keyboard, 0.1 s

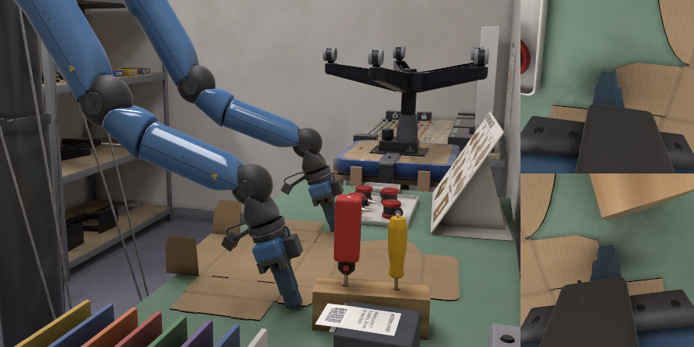R 57 468 1052, 33 94 -11, -29 -1 -96, 0. L 189 469 1495, 33 94 -9, -28 1 -96, 0. Base. Camera 486, 0 22 98, 100 0 0

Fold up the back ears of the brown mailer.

R> r6 s1 L> r6 s1
